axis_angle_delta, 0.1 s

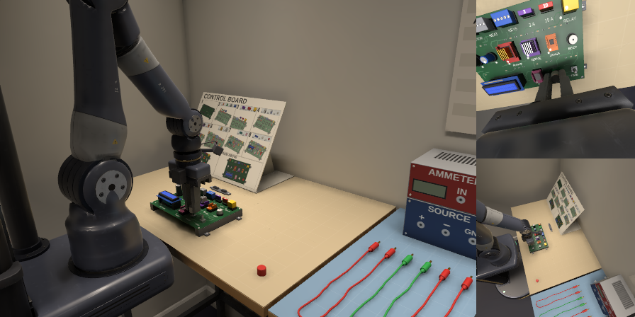R 299 19 904, 0 0 -100, 8 -100 0, 17. Base. Camera -193 -690 1315, 65 69 -32, 72 -69 -4

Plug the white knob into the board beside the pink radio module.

position: 0.1 -0.1 -0.1; rotation: 0.59 -0.81 -0.03 0.2; gripper: 0.0
base: 0.0 0.0 0.0
